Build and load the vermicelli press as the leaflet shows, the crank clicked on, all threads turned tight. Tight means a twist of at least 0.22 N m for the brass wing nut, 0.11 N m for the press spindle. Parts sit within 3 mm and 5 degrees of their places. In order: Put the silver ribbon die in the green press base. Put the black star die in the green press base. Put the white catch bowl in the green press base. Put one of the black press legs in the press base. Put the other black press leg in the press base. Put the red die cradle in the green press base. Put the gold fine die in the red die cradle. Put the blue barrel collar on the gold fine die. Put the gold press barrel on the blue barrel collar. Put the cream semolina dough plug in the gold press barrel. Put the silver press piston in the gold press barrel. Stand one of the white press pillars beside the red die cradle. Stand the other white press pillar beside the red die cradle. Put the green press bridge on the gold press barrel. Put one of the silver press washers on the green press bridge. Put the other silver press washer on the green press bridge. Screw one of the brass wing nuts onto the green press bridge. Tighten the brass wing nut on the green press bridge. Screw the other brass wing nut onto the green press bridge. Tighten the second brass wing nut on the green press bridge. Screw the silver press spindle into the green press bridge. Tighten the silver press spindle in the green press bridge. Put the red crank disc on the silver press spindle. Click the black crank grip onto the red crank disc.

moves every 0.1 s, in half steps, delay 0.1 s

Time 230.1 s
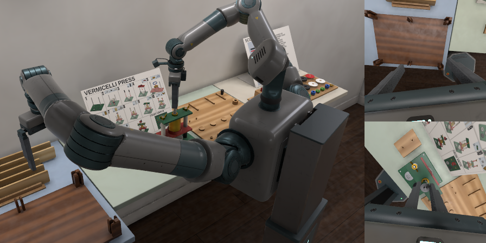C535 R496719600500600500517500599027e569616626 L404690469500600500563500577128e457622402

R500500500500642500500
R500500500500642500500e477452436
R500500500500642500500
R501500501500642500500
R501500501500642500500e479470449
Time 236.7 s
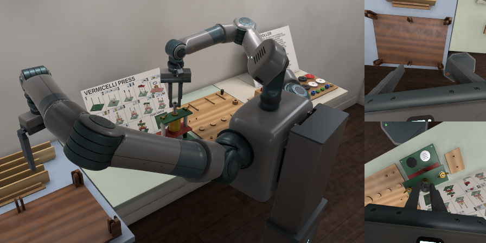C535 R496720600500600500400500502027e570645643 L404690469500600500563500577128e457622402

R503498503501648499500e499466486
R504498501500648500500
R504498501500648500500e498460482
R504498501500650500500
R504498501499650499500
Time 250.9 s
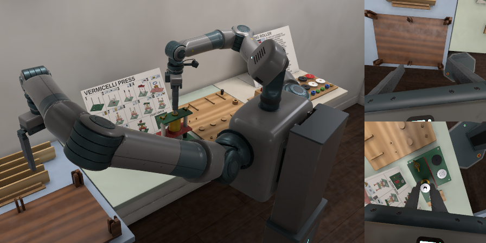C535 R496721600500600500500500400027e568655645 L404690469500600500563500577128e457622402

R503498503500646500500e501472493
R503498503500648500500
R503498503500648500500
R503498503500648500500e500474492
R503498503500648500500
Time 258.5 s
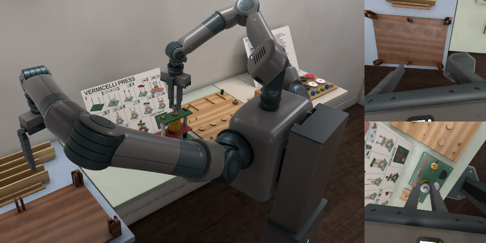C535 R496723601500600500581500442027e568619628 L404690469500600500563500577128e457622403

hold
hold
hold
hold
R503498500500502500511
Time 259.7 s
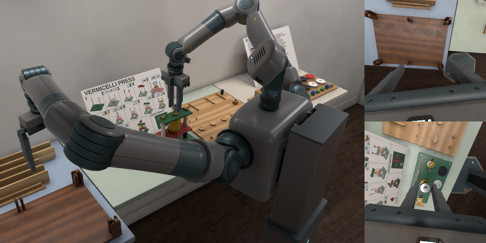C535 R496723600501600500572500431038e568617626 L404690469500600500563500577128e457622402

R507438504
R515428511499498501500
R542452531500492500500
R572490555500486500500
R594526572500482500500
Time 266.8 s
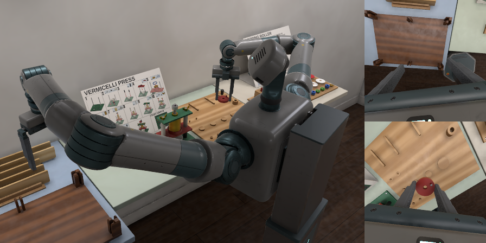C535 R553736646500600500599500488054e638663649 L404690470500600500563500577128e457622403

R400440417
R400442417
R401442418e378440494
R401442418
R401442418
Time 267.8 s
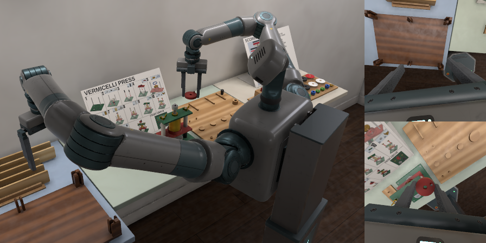C535 R511714613500600500599500488054e589639646 L404690469500600500563500577128e457622402

R425498437
R445504453
R470504473
hold
hold
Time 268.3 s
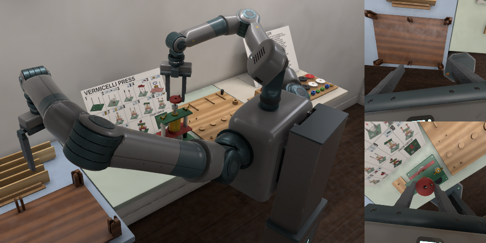C535 R496712600500600500599500489054e571636639 L403690469500600500563500577128e457622402

hold
hold
hold
hold
hold
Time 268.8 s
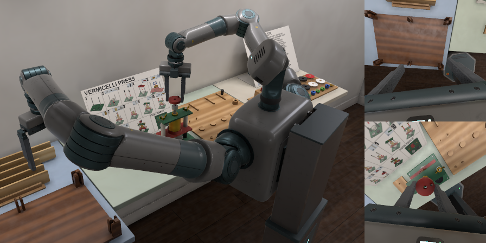C535 R495713600500600500599500489054e571636639 L404690469500600500563500577128e457622402

R506498503
hold
hold
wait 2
R503506503
R503514503
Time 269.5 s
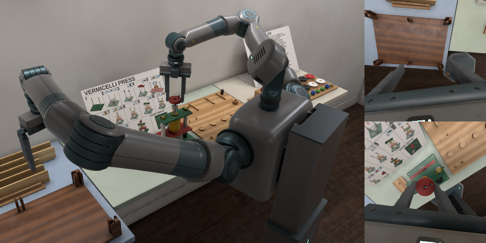C535 R496713600500600500599500489054e571636639 L404690469500600500563500577128e457622402

R503522503
R503522503
R504522501
R504520501
R503514500
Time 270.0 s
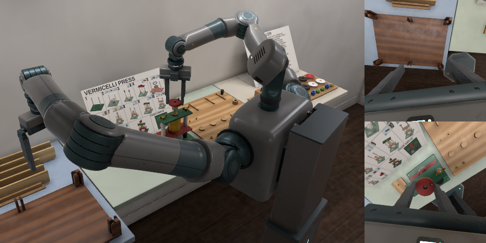C535 R496717601500600500599500489054e571638640 L404690469500600500563500577128e457622402

hold
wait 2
R503504500
R503510500
R504514501
R504520501
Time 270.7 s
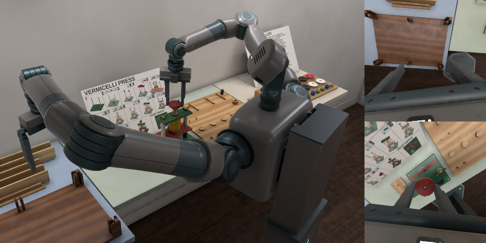C535 R495719601500600500599500489054e570639641 L404690469500600500563500577128e457622402

R504522501
R504524501
R503524503
hold
hold
R503522503
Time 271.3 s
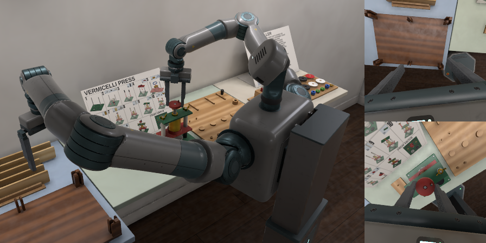C535 R496719600499600500599501489054e570639641 L404690469500600500563500577128e457622403

R503516503
R503510503
R503504503
R503496503
R503492503
R503490503
hold
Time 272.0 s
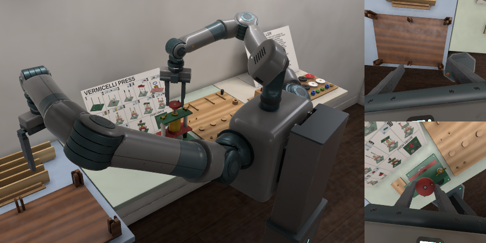C535 R496719600500600500599500489054e570639641 L404690469500600500563500577128e457622403

hold
R503490503501500499514
hold
hold
hold
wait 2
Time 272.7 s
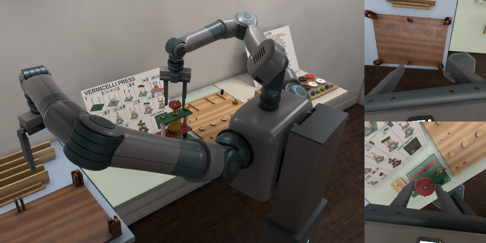C535 R495718601500600500599500488068e571639641 L404690469500600500563500577128e457622402

hold
hold
hold
R503482500
R504464501
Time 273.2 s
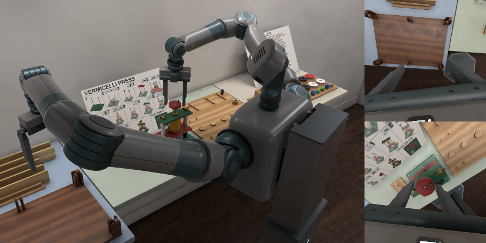C535 R495718601500600500599500489068e570639640 L404690469500600500563500577128e457622402

R508442510499498501500
R517438523499492501500
R535464554500480500500e546498515
R551500584500468500500e567522531
R563530603500460500500e580542540
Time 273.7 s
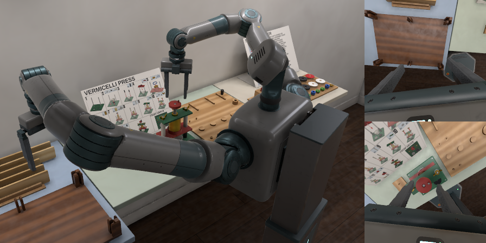C535 R497709604500600500600500493068e575636641 L404690469500600500563500577128e457622402

R567542613500458500469
R569546614500456500500
R566548614500456500500
R567548613500456500500
R567548613501456501500e577548522
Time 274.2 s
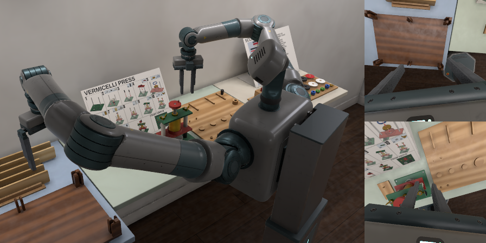C535 R510716626500600499597500522037e592646649 L404690470500600500563500577128e457622402

R569546614503456500500
R569546614503456500500
R568546616501456501500
R566548614500456500500
R566548614500456500500
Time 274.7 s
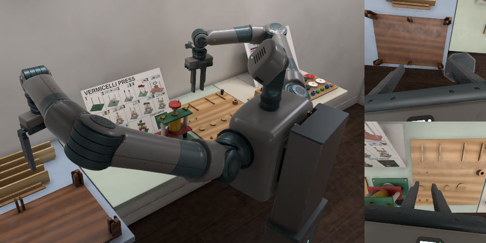C535 R523726650500600500586500551037e609656653 L404690469500600500563500577128e457622402

R566546614503456500500e545536504
R567546613503456500500e543528501
R567546613503456500500
R567548613501456501500
R567548613501456501500
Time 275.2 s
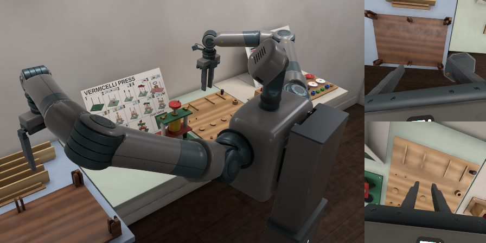C535 R537736674500600500566500575037e619663653 L404690470500600500563500577128e457622402

R566546614501456501500
R566546614503456500500
R566546614503456500500
R566546612503456500500
R563544606503458500500e476520505
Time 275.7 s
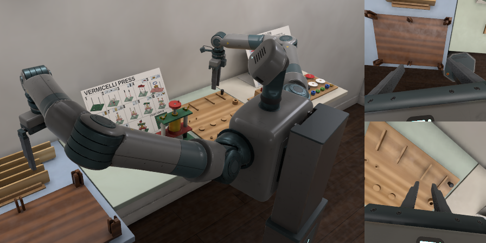C535 R550746697500600499539501592037e623670654 L404690470500600500563500577128e457622402

R557540598503462500500
R546530580503470500500
R532522559501478501500
R520512534503486500500
hold
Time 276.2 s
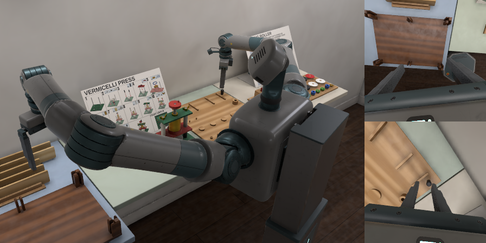C535 R561754716500600499515501599037e618674655 L404690470500600500563500577128e457622402

hold
hold
R501496499500500500500
hold
hold
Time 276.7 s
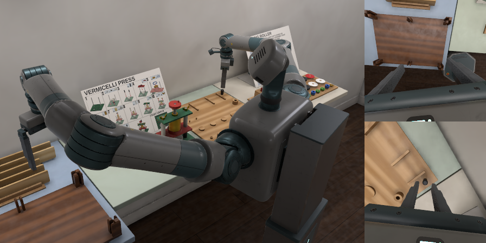C535 R562755719500600500512500599037e618675655 L404690470500600500563500577128e457622402

hold
R501510499
R501524499
R501540499
R500548500
R501544499
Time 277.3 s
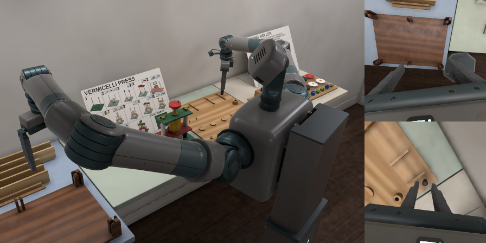C535 R562758719500600500512500599037e617676655 L404690470500600500563500577128e457622402

R500534497
R500520497
hold
hold
R501498499500500500471
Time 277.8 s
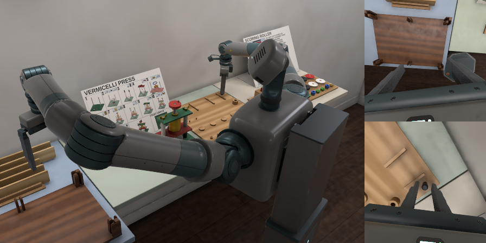C535 R562766719500600500512500599037e616679655 L404690470500600500563500577128e457622402

hold
hold
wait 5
R498496496
hold
hold
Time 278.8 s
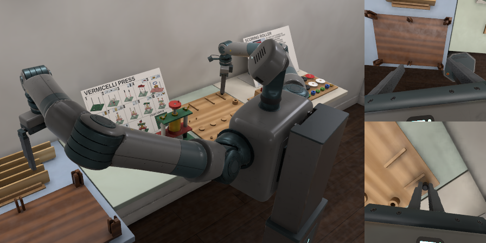C535 R562766719500600500512500599017e616679655 L404690470500600500563500577128e457622402

hold
hold
R501482499
R501464496
R498438493
R494424483500498500500
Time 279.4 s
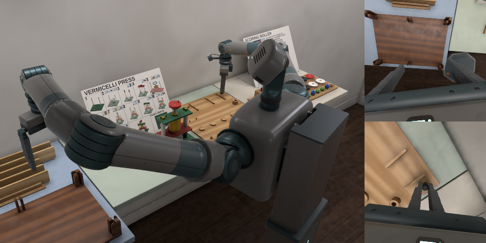C535 R562764718500600500512500599017e616678655 L404690470500600500563500577128e457622402

R481422458500492500500
R466430431500486500500
R453438406500482500500
R444442392500480500500e518466495
R442446385497478500500
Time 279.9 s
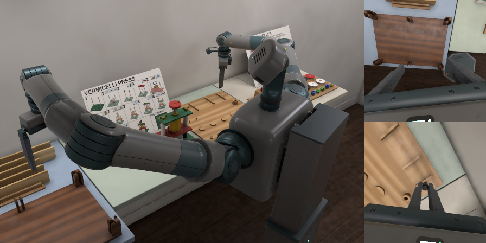C535 R557749709500600501506499600017e622672654 L404690470500600500563500577128e457622402

R439446382497478500500
R439446382497478500500
R439446382497478500500
R439446382497476500500
R439446382497476500500e467470500
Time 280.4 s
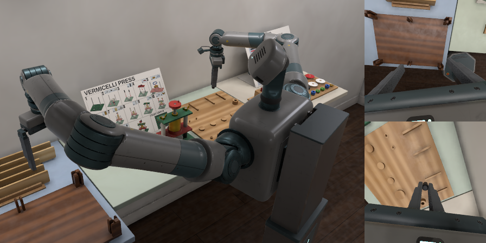C535 R545740689500600501492499600017e623666653 L404690470500600500563500577128e457622402

R439446382497476500500e459468500
R439446382499478499500e455464499
R439446382499478499500e448464498
R438446384500478500500
R440446385499478501500
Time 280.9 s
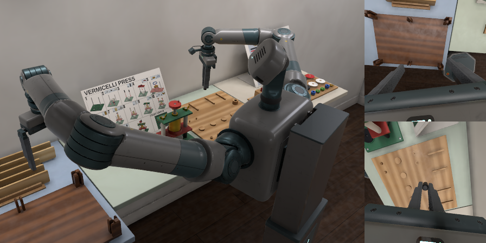C535 R531728663500600500474500597017e616660653 L404690470500600500563500577128e457622402

R441446384497478500500
R441446384497478500500
R441446384499478499500e420456487
R440446385500478500500
R440446385500478500500
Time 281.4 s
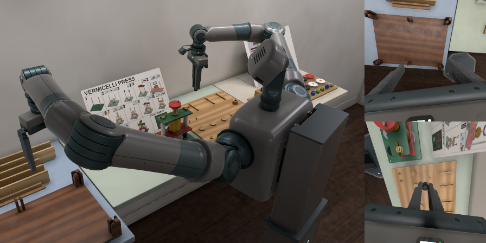C535 R519717639500600500459500591017e603652652 L404690470500600500563500577128e457622402

R441446384499476501500
R442448385499476501500
R444458389499478501500e412462469
R449472396499480501500e415464466
R458486416497484500500e431476472
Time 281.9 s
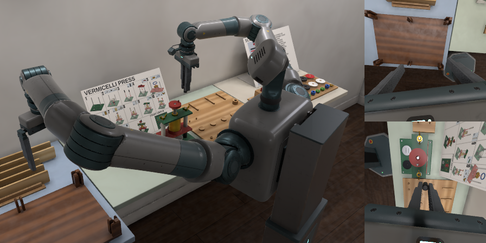C535 R506706616500600501445500584017e585643647 L404690469500600500563500577128e457622402

R469498436497488500500e444490478
R483502463e464500489
R494502483500496500500
hold
hold
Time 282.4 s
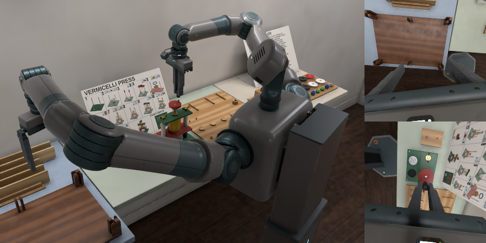C535 R499705603500600500439501579017e575640642 L404690469500600500563500577128e457622402

hold
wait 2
R504500501
R506500503
hold
hold
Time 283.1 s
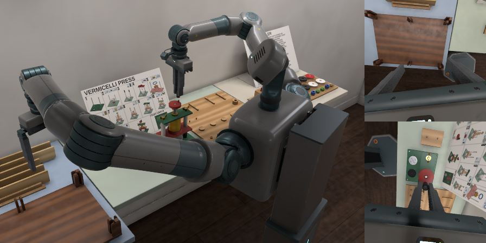C535 R499706603501600500438500579017e574640642 L404690469500600500563500577128e457622402

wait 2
R503506500
R503512500
R504518501
R504518501
R504518501
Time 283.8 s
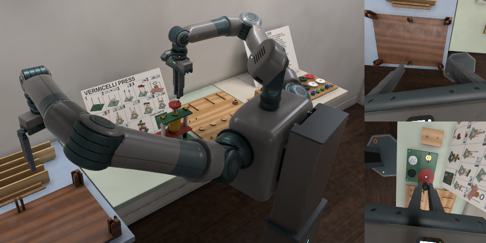C535 R499707603501600500438500579017e574641643 L404690469500600500563500577128e457622402

R503516500
R503516500
R503516500
R503516500
hold
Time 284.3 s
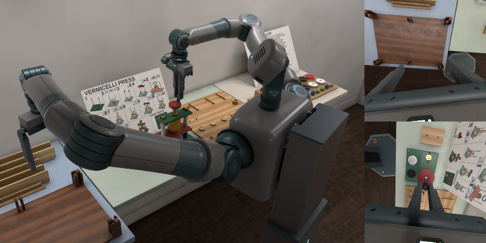C535 R499711603501600500438500579017e574643643 L404690469500600500563500577128e457622402

hold
hold
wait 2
R503502500
R503508500
R503512500
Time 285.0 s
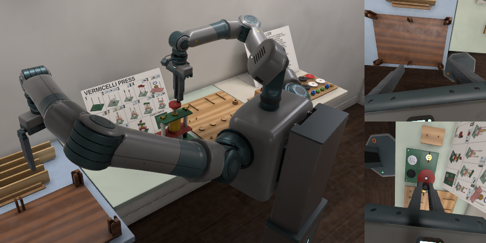C535 R499712603501600500438500579017e574643644 L404690469500600500563500577128e457622402

R503516500
R503518500
R503520500
hold
hold
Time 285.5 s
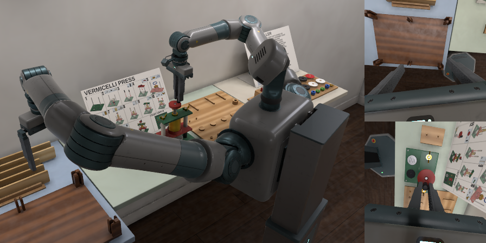C535 R499713603500600500438500579017e574644644 L404690469500600500563500577128e457622403

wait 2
R501514499
R501508499
R501502499
R501496499
R501492499
R501488499
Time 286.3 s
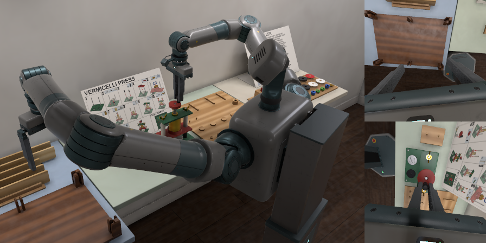C535 R499713603501600500438500579017e574644644 L404690470500600500563500577128e457622403

hold
hold
R501488499500500503513
hold
hold
hold
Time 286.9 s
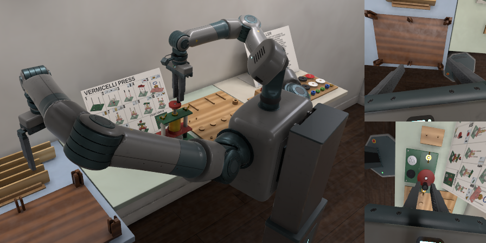C535 R499711603500600500438500579030e574643644 L404690469500600500563500577128e457622402

hold
hold
hold
hold
R503482500
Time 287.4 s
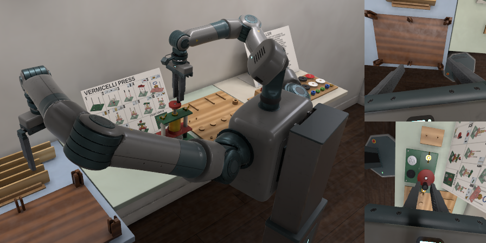C535 R499711603500600500438500579030e574643644 L404690469500600500563500577128e457622402

R504466501
R506442503
R516430506e515464489
R542436522
R573452539
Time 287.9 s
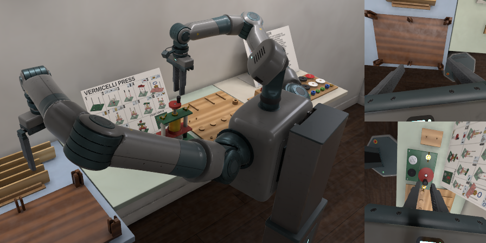C535 R500702604500600500438500579030e576640643 L404690469500600500563500577128e457622402

R599472555
R613482563
R612488564
R606490559e606520518
R586492548e587516512
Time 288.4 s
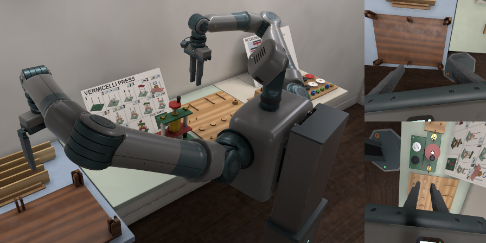C535 R520697615499600500438499579030e596640647 L404690470500600500563500577128e457622402

R565494535
R539496519
hold
hold
hold
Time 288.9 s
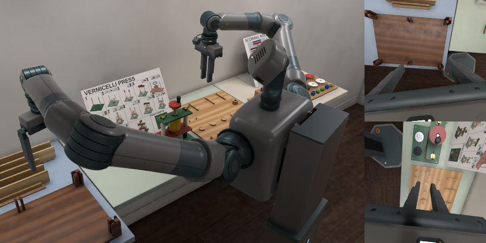C535 R530696621499600500438500579030e609643649 L404690469500600500563500577128e457622402

hold
hold
hold
hold
hold
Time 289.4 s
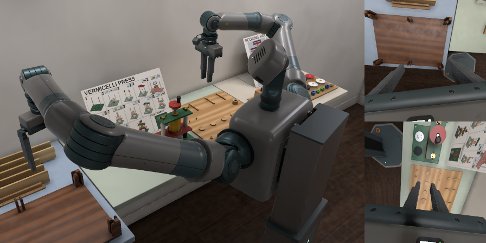C535 R530696621500600500438500579030e609643649 L404690469500600500563500577128e457622402

hold
hold
hold
hold
hold
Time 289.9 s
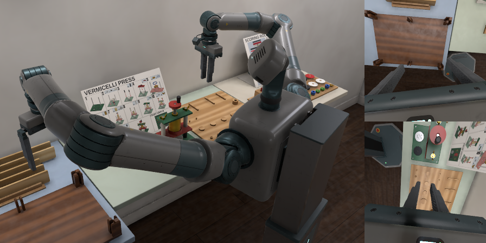C535 R530696621500600500438500579030e609643649 L404690469500600500563500577128e457622402

done
